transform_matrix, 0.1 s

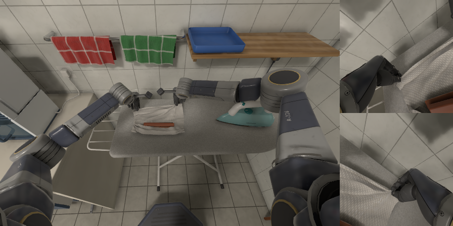R 650 -79 935, 2 0 -100, 100 1 2, 0, tips 15 38 125, 22 49 125, 4 49 125, -12 47 121, -28 49 109. L 629 142 932, 0 0 -100, -100 -1 0, 0, tips 13 -40 126, 22 -50 125, 3 -50 127, -13 -47 122, -27 -49 109. Base. Camera 112 -5 1494, 64 -4 -77, -7 -100 0
right matrix: -0.009 1.000 0.021 0.650 1.000 0.009 0.002 -0.079 0.002 0.021 -1.000 0.935; gripper: 0.000; thumb: 0.015 0.038 0.125; index: 0.022 0.049 0.125; middle: 0.004 0.049 0.125; ring: -0.012 0.047 0.121; little: -0.028 0.049 0.109
left matrix: 0.005 -1.000 0.000 0.629 -1.000 -0.005 -0.003 0.142 0.003 0.000 -1.000 0.932; gripper: 0.000; thumb: 0.013 -0.040 0.126; index: 0.022 -0.050 0.125; middle: 0.003 -0.050 0.127; ring: -0.013 -0.047 0.122; little: -0.027 -0.049 0.109
base: 0.000 0.000 0.000

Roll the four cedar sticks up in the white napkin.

right matrix: -0.009 1.000 0.015 0.641 1.000 0.009 0.002 -0.079 0.002 0.015 -1.000 0.948; thumb: 0.019 0.069 0.110; index: 0.019 0.033 0.118; middle: 0.005 0.042 0.121
left matrix: 0.005 -1.000 0.000 0.623 -1.000 -0.005 -0.002 0.142 0.002 0.000 -1.000 0.940; thumb: 0.018 -0.075 0.111; index: 0.019 -0.032 0.118; middle: 0.005 -0.039 0.121; ring: -0.013 -0.048 0.122; little: -0.028 -0.050 0.109
